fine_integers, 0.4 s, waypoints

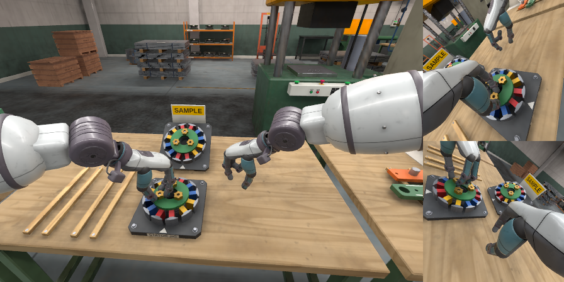R 719 -46 75, 0 0 -100, 64 76 0, 22, tips 22 29 153, 22 87 155, 9 55 93. L 645 191 78, 0 0 -100, -76 65 0, 15, tips 23 -37 152, 35 -73 155, 7 -72 154. Base. Head 4 32. Camera 238 7 519, 85 6 -53, 7 -100 0
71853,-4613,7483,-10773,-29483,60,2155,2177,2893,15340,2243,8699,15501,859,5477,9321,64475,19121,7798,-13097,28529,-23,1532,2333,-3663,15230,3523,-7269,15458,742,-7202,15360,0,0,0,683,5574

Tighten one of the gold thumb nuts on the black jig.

71863,-4643,7471,-10771,-29481,56,2153,2185,2816,15335,2240,8633,15499,855,5385,9234,64515,19004,7839,-11921,29071,-24,35,2413,-6866,14029,3045,-5290,14660,758,-5994,14758,6,-9,-2,676,5583
